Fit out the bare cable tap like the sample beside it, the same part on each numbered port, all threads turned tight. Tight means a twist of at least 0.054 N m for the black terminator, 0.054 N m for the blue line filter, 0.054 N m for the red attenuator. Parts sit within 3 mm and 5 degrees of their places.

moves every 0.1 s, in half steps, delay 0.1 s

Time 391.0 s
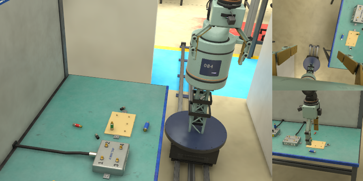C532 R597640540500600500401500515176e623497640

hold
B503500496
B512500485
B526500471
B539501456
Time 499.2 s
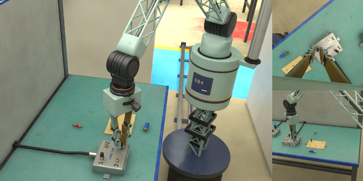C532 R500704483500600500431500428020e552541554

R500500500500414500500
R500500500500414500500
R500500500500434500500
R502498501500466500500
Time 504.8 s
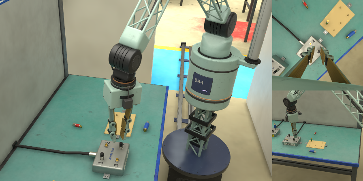C532 R496698486493600503590505544028e554537556

R450486544518478526500
R449490543520478526500
R449496543523478525500
R448500545523478525500
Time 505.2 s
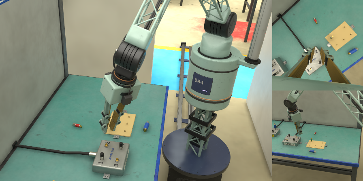C532 R485695497474596513579513560028e557535557

R448502545521476524500
R448506545522476523500
R445508546522476523500
R445512548524476523500
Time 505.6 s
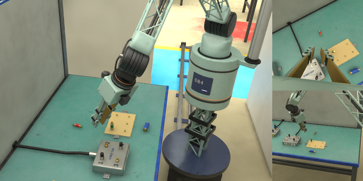C532 R474696506458588520565514574028e557536556

R446514551522476521500
R444518550522474521500
R441524551523474519500
R442530550522474516500
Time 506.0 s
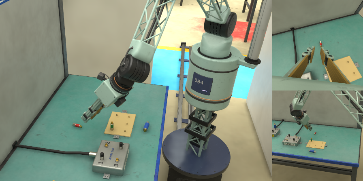C532 R462699517443579524549509587028e553539555

R442536550520474516500
R452542545517478512500
R465546532514484507500
R479538516509492503500
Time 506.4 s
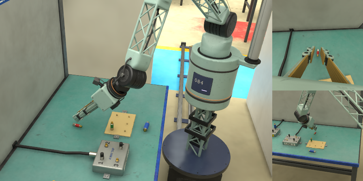C532 R452707525434572523535502594028e546546554

R491528507506496502500
hold
hold
R499500502
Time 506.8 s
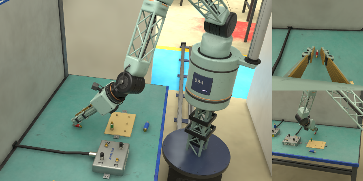C532 R451711526433571524533499594028e545549553

hold
hold
hold
R500510500
R500520500
